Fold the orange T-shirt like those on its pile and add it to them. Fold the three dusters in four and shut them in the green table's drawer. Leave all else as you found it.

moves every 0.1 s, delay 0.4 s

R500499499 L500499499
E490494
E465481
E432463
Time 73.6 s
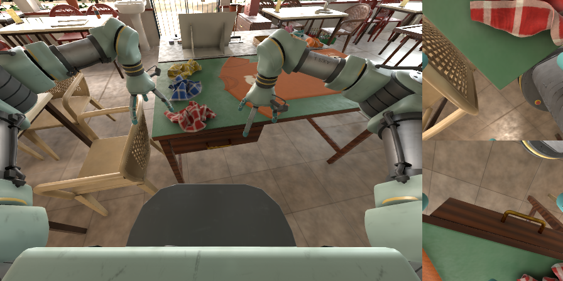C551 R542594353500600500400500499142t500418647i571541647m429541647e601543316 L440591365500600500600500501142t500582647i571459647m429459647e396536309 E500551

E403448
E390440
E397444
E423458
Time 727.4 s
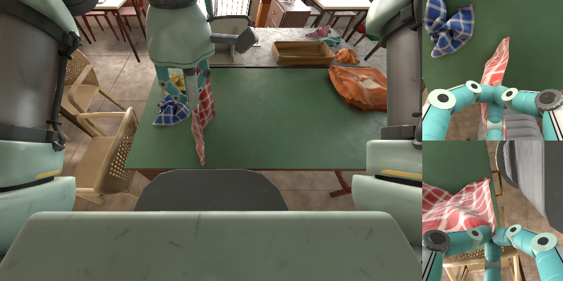C558 R491549306500600500436500423000t500491643i505505642m495503642e559501316 L490548375500600499590500543000t500508642i507500641m492498642e453504317 E500558

hold
hold
hold
hold
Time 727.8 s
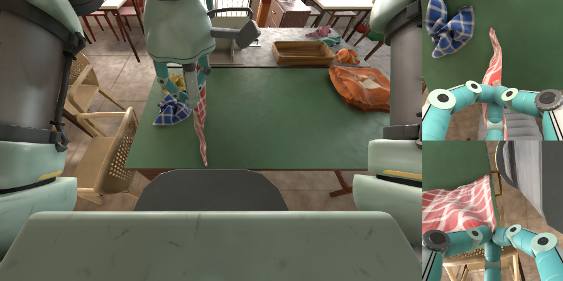C558 R491548305500600500436500423000t500491643i505505642m495503642e559500316 L490547376500600500590500543000t500508642i507500641m492498642e454504317 E500558

hold
hold
hold
hold
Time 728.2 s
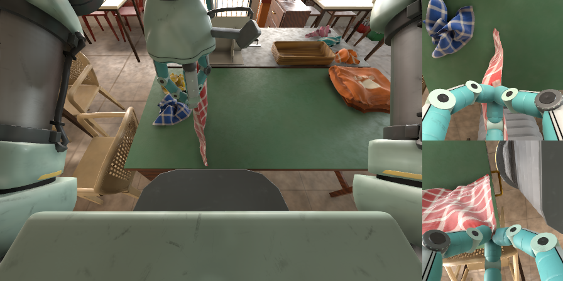C558 R491548305500600500436500423000t500491643i505505642m495503642e559500316 L490547376500600500590500543000t500508642i507500641m492498642e454504317 E500558

hold
hold
hold
hold
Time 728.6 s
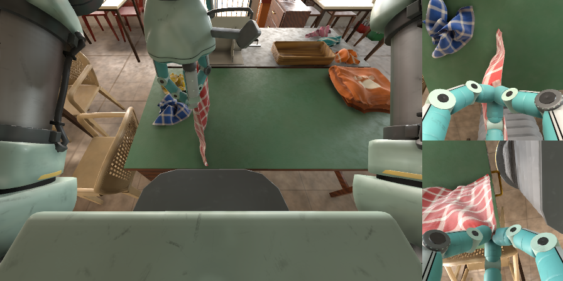C558 R491548305500600500436500423000t500491643i505505642m495503642e559500316 L490547376500600500590500543000t500508642i507500641m492498642e454504317 E500558

hold
hold
hold
hold
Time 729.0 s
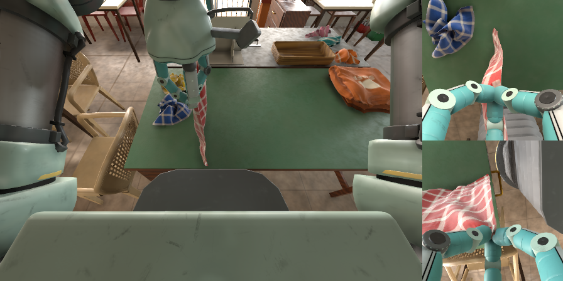C558 R491548305500600500436500423000t500491643i505505642m495503642e559500316 L490547376500600500590500543000t500508642i507500641m492498642e454504317 E500558

hold
hold
hold
hold
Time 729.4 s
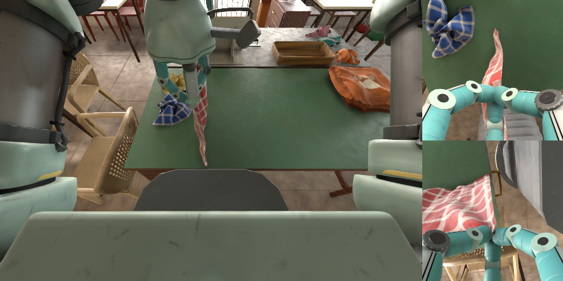C558 R491548305500600500436500423000t500491643i505505642m495503642e559500316 L490547376500600500590500543000t500508642i507500641m492498642e454504317 E500558

R505502497 L505502497
R510506496 L510506495
R518511494 L518512494
R524516493 L524516493
R528519494 L527520493
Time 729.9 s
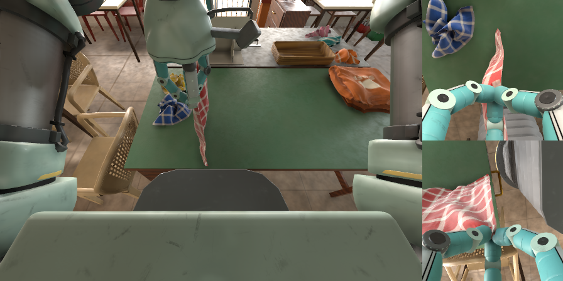C558 R491548305500600500436500423000t500491643i505505642m495503642e559500316 L490547376500600500590500543000t500508642i507500641m492498642e454504317 E500558

R528522494 L527522493
R527524495 L526524494
R525525495 L525525495
R524527495 L524526496
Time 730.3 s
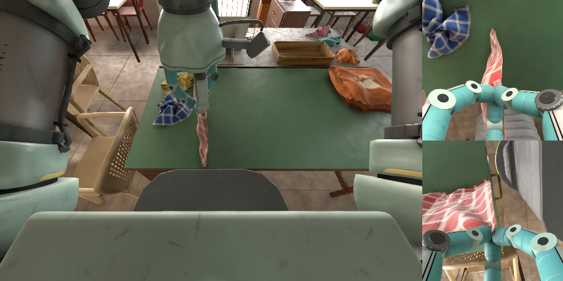C558 R496551304500600500436500423000t500491643i505505642m495503642e563502317 L495550375500600500590500543000t500508642i507500641m492498642e456505317 E500558

R523528496 L523528496
R521529497 L521529496
R519529497 L519530497
R516530497 L516530497
